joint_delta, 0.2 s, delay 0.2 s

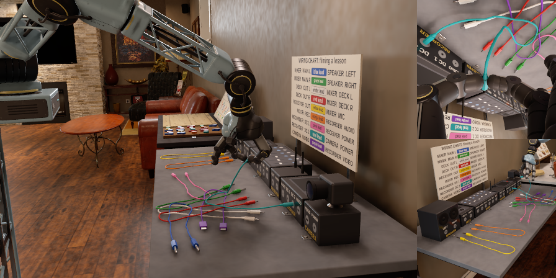R joints 71 70 58 88 -38 48 -145, 724 -353 169, 23 36 -90, -69 72 11, 4, tips 0 -16 159, 30 95 176, 0 11 161, -30 96 176. Torso joints 643. Camera 285 -1398 469, 29 94 -20, 95 -30 -3

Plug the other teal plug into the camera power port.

R533514501443512538455496t500510494i500500500m500484491r500500500
